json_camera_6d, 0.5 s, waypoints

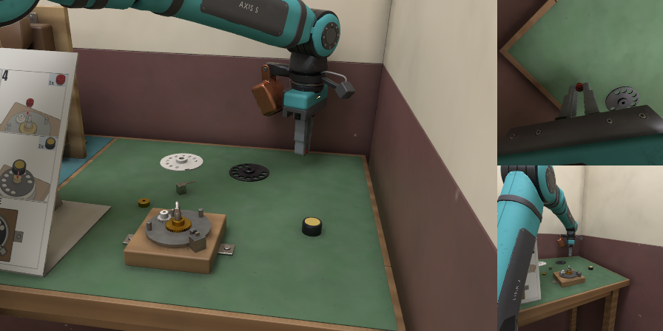R 109 -39 930, -3 91 41, -49 34 -80, 13. Camera 1189, 2 -91 -41
{"arm": {"position": [0.109, -0.039, 0.930], "rotation": [0.869, 0.222, -0.441, -0.494, 0.343, -0.799], "gripper": 0.013}}

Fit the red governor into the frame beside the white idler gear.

{"arm": {"position": [0.033, -0.033, 0.830], "rotation": [0.410, 0.383, -0.827, -0.911, 0.145, -0.385], "gripper": 0.010}}
